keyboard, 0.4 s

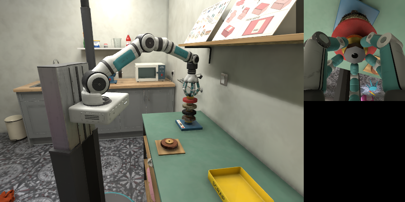R 290 324 1214, 0 100 0, -40 0 -92, 46, tips 0 -31 146, 30 -10 146, 18 25 147, -18 25 146, -30 -9 146. Base. Camera 1413, 0 30 95, 100 0 0

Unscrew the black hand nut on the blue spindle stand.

> d1 f1 e17
